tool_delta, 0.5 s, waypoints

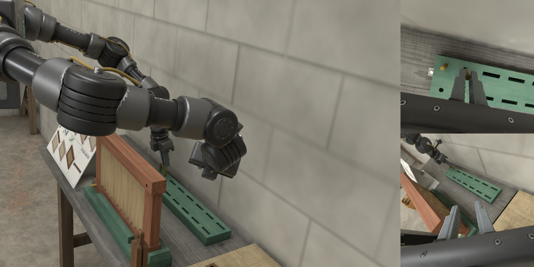R 64 440 923, -7 59 80, 97 24 -9, 28. L -71 697 1468, 22 97 13, 54 -1 -84, 8. Base. Camera 790, 4 35 93, 100 -10 0

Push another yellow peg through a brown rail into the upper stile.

R560417609487499477500 L473545383435483505492 B500500500
